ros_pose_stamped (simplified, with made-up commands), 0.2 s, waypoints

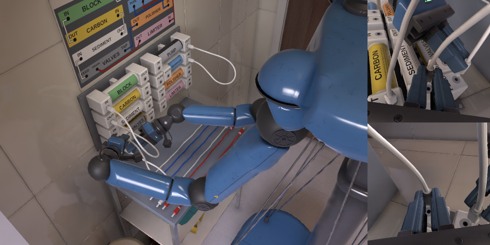R 614 227 921, 42 80 -43, 0 47 88, 13. L 615 243 988, 43 -80 -43, 0 47 -88, 13. Base. Camera -58 728 1831, 45 -56 -70, -81 -59 -5
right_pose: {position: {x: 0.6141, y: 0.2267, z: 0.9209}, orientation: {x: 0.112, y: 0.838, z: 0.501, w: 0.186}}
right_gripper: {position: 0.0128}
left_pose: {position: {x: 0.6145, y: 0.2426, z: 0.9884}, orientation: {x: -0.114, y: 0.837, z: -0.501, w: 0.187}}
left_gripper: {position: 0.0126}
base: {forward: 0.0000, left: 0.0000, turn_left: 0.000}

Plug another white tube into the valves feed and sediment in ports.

right_pose: {position: {x: 0.6188, y: 0.2285, z: 0.9206}, orientation: {x: 0.114, y: 0.836, z: 0.503, w: 0.185}}
right_gripper: {position: 0.0000}
left_pose: {position: {x: 0.6187, y: 0.2412, z: 0.9889}, orientation: {x: -0.110, y: 0.836, z: -0.503, w: 0.188}}
left_gripper: {position: 0.0000}
base: {forward: -0.0002, left: 0.0000, turn_left: 0.000}
